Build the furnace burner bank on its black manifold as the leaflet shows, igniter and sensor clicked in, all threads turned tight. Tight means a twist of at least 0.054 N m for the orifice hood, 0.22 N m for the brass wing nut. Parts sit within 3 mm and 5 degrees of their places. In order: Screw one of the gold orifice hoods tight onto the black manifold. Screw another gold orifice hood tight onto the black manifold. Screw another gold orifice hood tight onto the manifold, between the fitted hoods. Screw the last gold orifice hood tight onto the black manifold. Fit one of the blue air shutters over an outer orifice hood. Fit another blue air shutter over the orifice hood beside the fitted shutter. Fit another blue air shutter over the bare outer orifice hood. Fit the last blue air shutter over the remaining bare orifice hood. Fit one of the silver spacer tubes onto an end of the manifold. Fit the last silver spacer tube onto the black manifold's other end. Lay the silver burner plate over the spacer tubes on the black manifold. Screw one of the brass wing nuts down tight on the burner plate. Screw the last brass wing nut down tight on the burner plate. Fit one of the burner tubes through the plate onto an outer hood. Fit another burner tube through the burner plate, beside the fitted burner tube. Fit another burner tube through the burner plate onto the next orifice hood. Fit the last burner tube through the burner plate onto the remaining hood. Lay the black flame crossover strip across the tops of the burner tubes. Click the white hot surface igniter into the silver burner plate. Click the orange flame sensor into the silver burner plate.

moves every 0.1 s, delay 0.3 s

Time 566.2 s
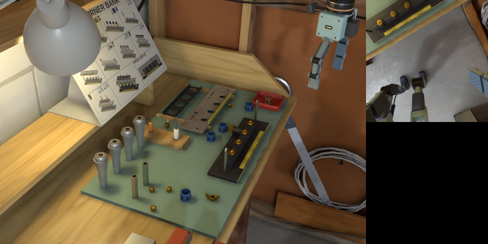C531 R601629521500600500562500578138e619528441

hold
R496500494
R489500485
R481499473
R475500463
R472500458
R472500459
R477500466
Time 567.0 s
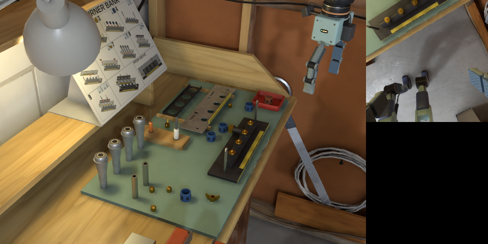C531 R595629513500600500562500578138e619527436

R483500475
R491500486
R497500495
hold
hold
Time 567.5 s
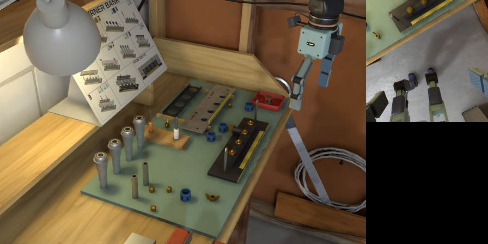C531 R583629494500600501562499578138e620524422

hold
B500499500
B502497501
B504493503
B505490504
B506487505
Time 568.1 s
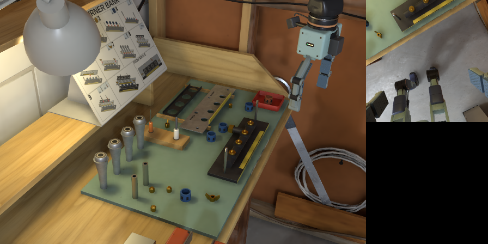C531 R583629494500600500562500578138e620524422

R500500500 B508484506
B510481507
B512477508
B513475509
B514473510
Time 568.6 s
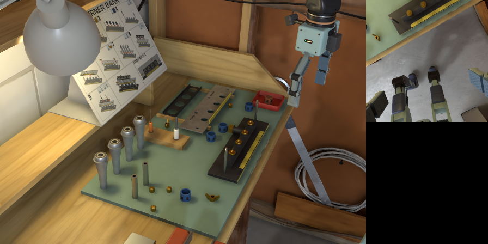C531 R583629499500600500561500579138e621524428

B515471511
B516469512
B517466512
B518465513
B519464514
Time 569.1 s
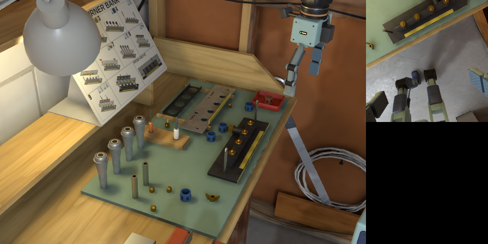C531 R583629513500600500558500581138e624524443

B519463514
B520461514
B520461514
B520461514
B520461515
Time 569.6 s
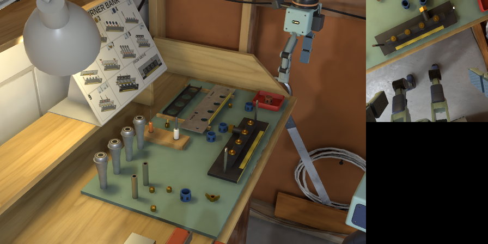C531 R581629532500600500554500584138e626524464

B520462515
B520462514
B519463513
B518464513
B518466513
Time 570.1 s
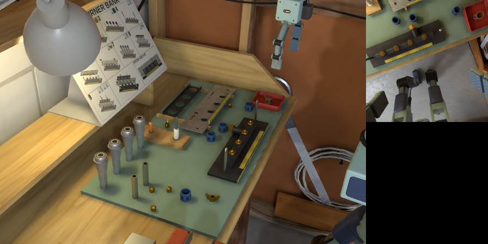C531 R579629553500600500549500587138e627524488

B517468512
B516469511
B515471511
B514474510
B512476509
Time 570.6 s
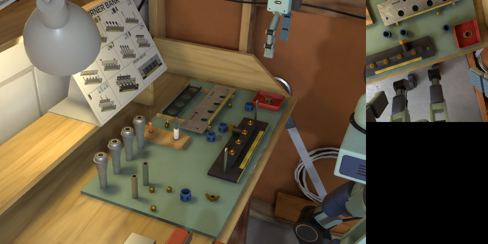C531 R576629571500600500545500589138e627524509

B510479508
B509482507
B508485505
B506488504
B505491503
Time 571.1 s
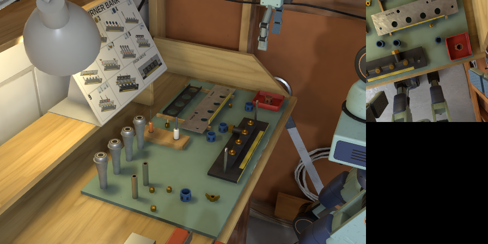C531 R573629585500600500542500591138e627524524

B503494502
hold
hold
hold
hold
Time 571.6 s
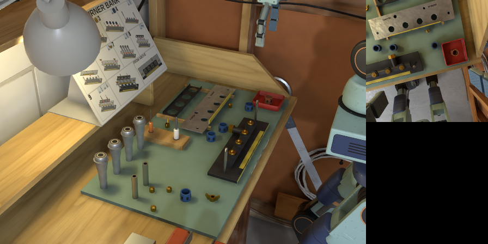C531 R572629590500600500540500592138e626524531

hold
R501491500495500489500
R501483500491497479460
R495491505492482477460
R493505508495466482460
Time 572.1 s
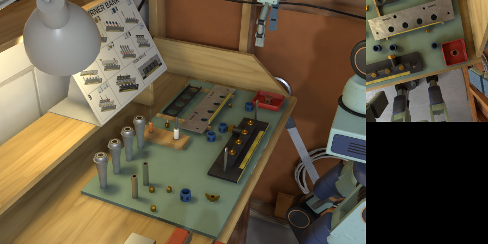C531 R572629590500600500540500592138e626524531

R490519510498454492460
R488530511500449501460
R488534512499447506460
R487535512497447507460
R487535512496447506460
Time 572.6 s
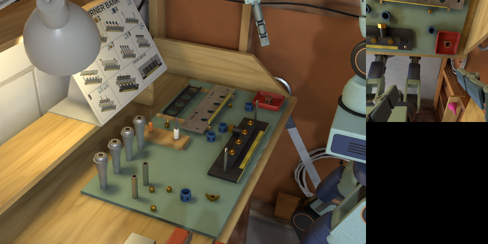C531 R569629593531595500497501600098e612528544

R487535511496447506468
R486534511495447505500
R487535511494446503500
R487535511493447502500
R487534511493447501500e501518544
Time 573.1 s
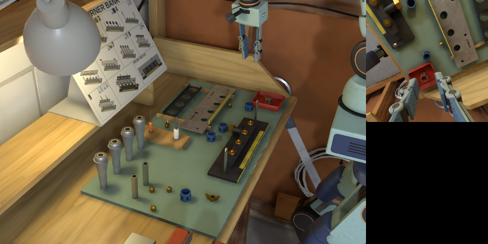C531 R562648599511598517414501551025e613529546

R487534512494447499500e501524549
R488535511494448498500e499529549
R489538509495453497500e497533547
R492541508497460497500e500538547
R495535505499476499500e503533537
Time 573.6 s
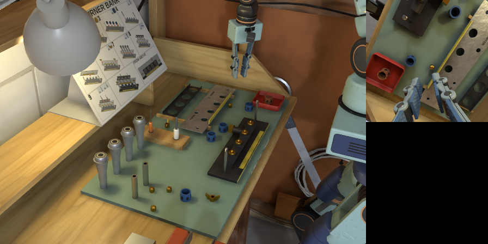C531 R555667605498600507411501454022e611537567

R498525502500490500500e503522523
R499512500e501510510
hold
R500500500
hold
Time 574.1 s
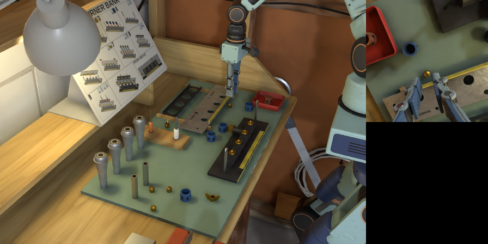C531 R551685608501600500452500412022e610555588

R500501500
R501508500500501500500
R502516500500502500500
R501521499
R501521499
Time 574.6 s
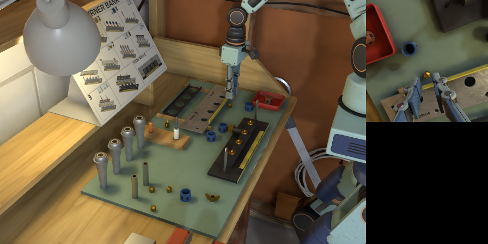C531 R551687608500600500452500412022e610555588

R500516500
R500511500
R500505500
hold
hold
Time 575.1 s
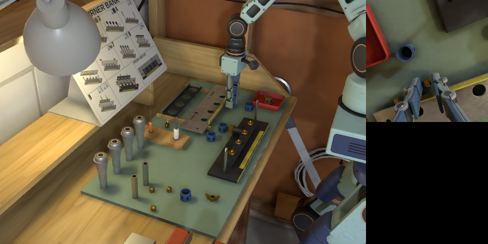C531 R551696608500600500450500413022e607560591

R500500500
R500500500500501500478
hold
hold
hold
hold
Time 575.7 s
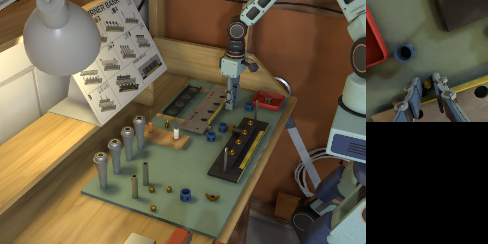C531 R551698608500600500450500414022e606561592

hold
R500498499
R500488498
R501476495499501500500
R504466483499503500500
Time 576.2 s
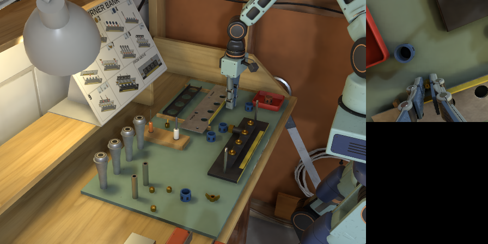C531 R551698608500600500449501414012e606561592

R507463470500506500500
R510469458500509500500
R512478450499511500500
R513486446499512499500
R512490445499512499500
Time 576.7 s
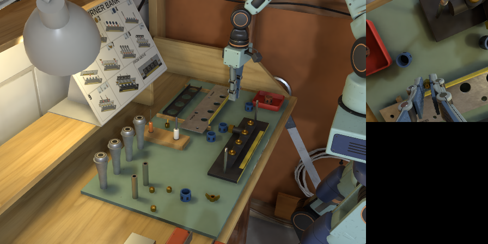C531 R553684601500600500445500416012e611550584

R512497447499511500500
R511505453499510500500
R508513468499507500500
R504516483
R501511494499501500500
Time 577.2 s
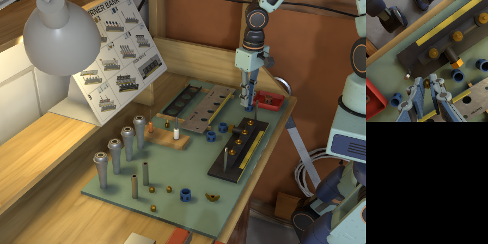C531 R560676573499600501429500430012e612536564

hold
hold
R500500500
hold
hold
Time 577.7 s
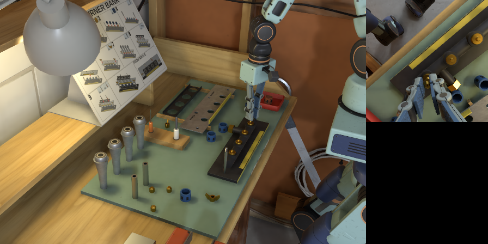C531 R563682564499600500424500435012e608536562

hold
hold
R500504500
R500508500
R499510500
R500508500
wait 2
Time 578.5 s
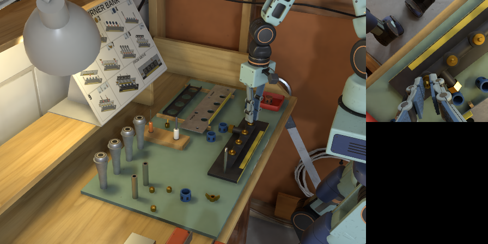C531 R563684564499600500424500435012e606537563

R500504500500524499500
R499504500500548499500
R499504500500557500500
R499504500500557500500
R499504500500557500500
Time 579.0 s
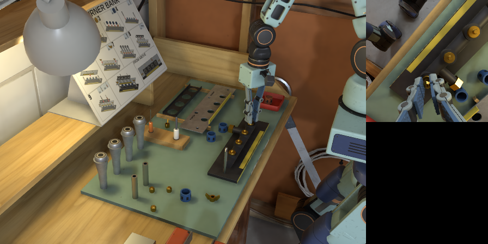C531 R563685564500600501411500455012e604537562

R499504501500557500500
R499504501500558500500
R499504501500558500500
R499504501500558500500
R500504502500558500500
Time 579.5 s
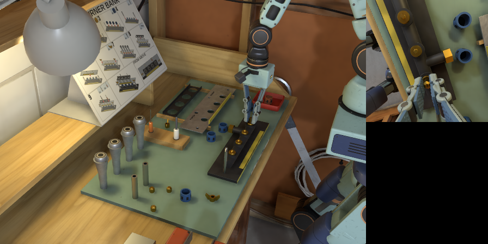C531 R562685564500600501417500556012e599536553

R500504502500558500500
R500504502500558500500
R500504501500557500500
R501504501500558500500
R501504501500558500500
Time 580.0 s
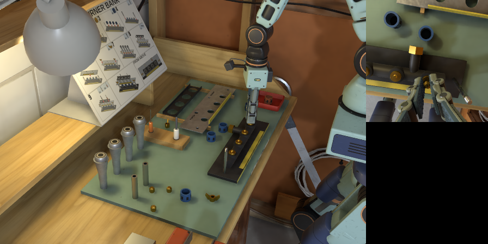C531 R562685564500600500510500599012e595535547

R501504501500557500500
R501503501500557499500
R501503501500557499500
R501503500501557500500
R501503500501558500500
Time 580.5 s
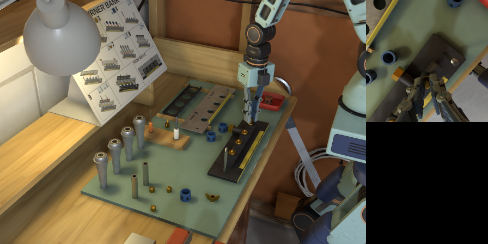C531 R562685565500600499592501538012e591536540

R501503500500558499500
R501503500500558499500
R501503499500558500500
R501503499501558500500
R500503499500558499500
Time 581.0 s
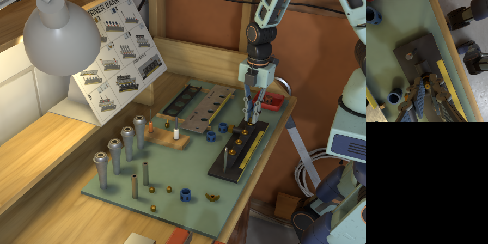C531 R563685565500600499578500438012e586537532

R500503499500558499500
R500503499500558500500e485511477
R499503499501559500500
R499503499500558499500
R499502500500556499500
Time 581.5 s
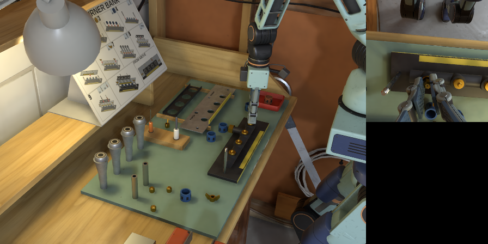C531 R563685564499600500482500402012e581540522

R499502500500551500500
R499502500500546500500
R499502500500536500500e482522473
R499502500501520500500
hold
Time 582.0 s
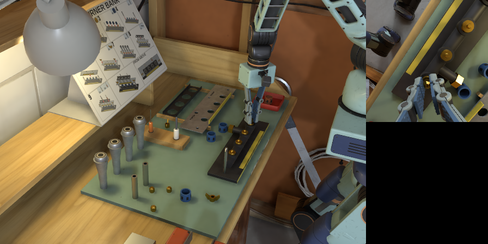C531 R562685564499600500407499463012e575546510

hold
R499502500499500500511
hold
R500502500500500500500
hold
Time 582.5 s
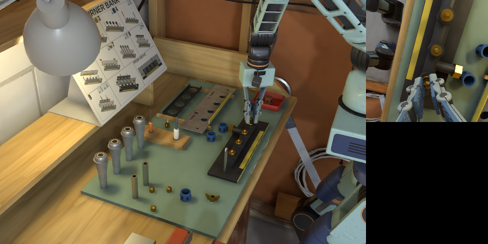C531 R562685564499600501401500488012e571551503

R500500500500498500500
R500500501500480500500
R501500501500457500500e507490512
R501500501500443500500
R500500501500440500500
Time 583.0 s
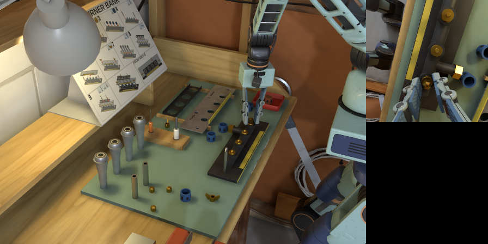C531 R562685564500600501401500483024e570552503

R499500501500441500500
R499500501500441500500
R500500500500441500500
R500500500500440500500
R500500500500441500500
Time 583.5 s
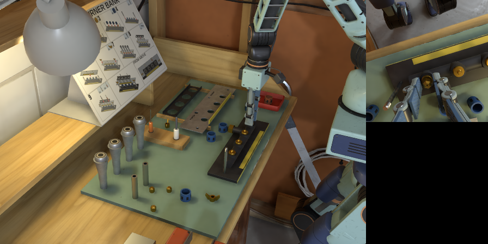C531 R562686565500600500466500406024e575545513

R500500500500441500500
R500500500500441500500
R500500500500440500500
R500500500499441500500
R500499500499441500500
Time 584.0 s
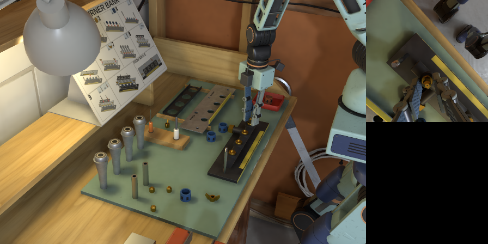C531 R562686565500600500570500429024e581540524

R500500500500441500500
R500500500500441500500
R500500500500441500500
R500500500500441500500
R500500500500442500500
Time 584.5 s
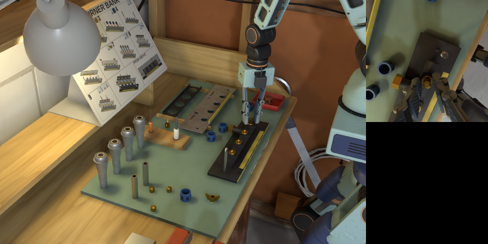C531 R562686565500600500595500532024e587537534

R500500500500441500500
R500500500500440500500e507499511
R501500500500440500500
R500500500500442500500
R500500500500442500500
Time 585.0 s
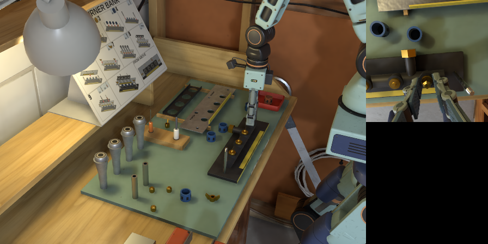C531 R562686565500600500512500599024e591536542

R500500500500441500500
R501500500500441500500
R500500500500440500500
R500501500500443500500
R500501500500461500500
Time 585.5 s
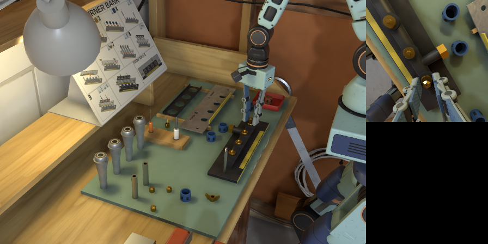C531 R562686565500600501416500554024e596536549

R500500500500485500476
hold
hold
hold
hold
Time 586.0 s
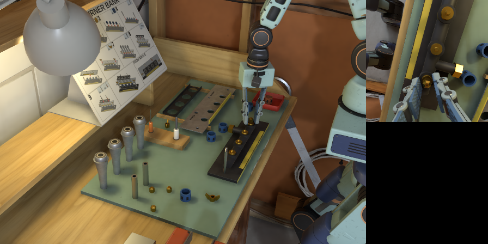C531 R562686564500600500401500487021e599536555

hold
R500500500500502500500
R500500500500520500500
R500500500500544500500
R500500500500556500500
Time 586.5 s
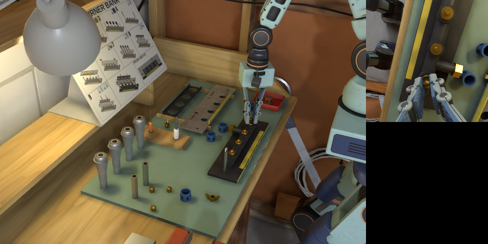C531 R562686564500600501401500488012e599536555

R500500500500560500500
R500500500500560500500
R500500500500559500500
R500500500500559500500
R500500500500560500500e489500483
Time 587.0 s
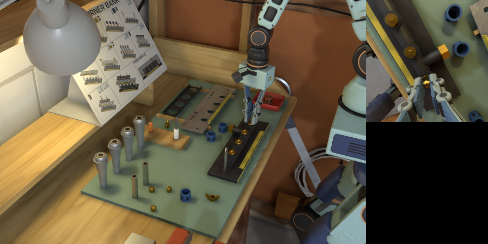C531 R562686564500600500428500570012e596536550

R500500500500559500500
R500499500500558500500
R500499500500559500500
R500499501500559500500
R500499501500559500500
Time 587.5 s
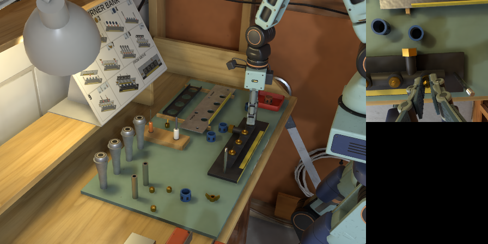C531 R562686564500600500531500595012e591536542

R500499501500560500500
R500499501500559500500
R500499501500559500500
R500499501501559500500
R500499501501559499500
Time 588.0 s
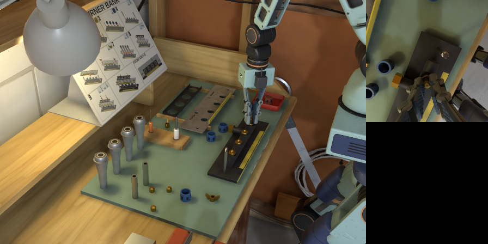C531 R562686564500600499599500513012e586537534

R500499501500560499500
R500499501500559500500
R500499501501559500500e488509476
R500499500501559499500
R500499500500559499500
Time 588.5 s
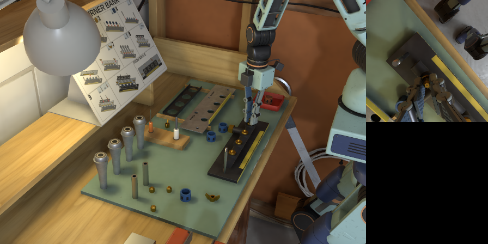C531 R562686564500600499555500416012e581540525

R500499500500559500500
R500499500501559500500
R500499500500560500500
R500499500500559500500
R500498500500558500500
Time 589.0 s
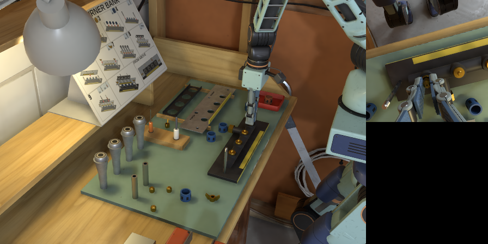C531 R562686565499600500449500414012e575545513

R500498500500539500500e492512484
R500498500500515500500
hold
hold
R499498500500500500511
